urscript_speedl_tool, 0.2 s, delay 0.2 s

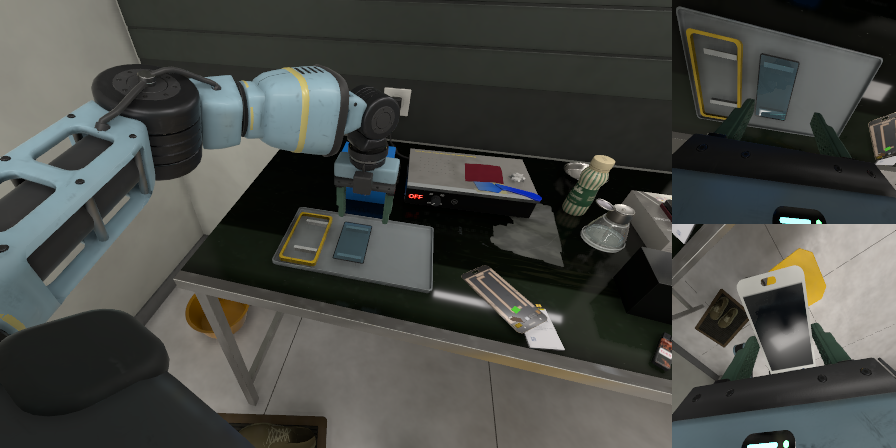R 379 312 11, 0 100 0, 83 0 -56, 73. L 56 409 498, 0 100 0, 97 0 -26, 79. Base. Camera 507, 0 66 75, 100 0 0

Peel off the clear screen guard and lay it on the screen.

speedl(in_tool([0.000, 0.000, 0.000, 0.00, 0.00, 0.00]), a=5) # right
rq_move(90) # right
speedl(in_tool([0.001, -0.016, 0.043, 0.00, 0.00, -0.02]), a=5) # left
rq_move(72) # left
set_base([0.000, 0.000, 0.00])
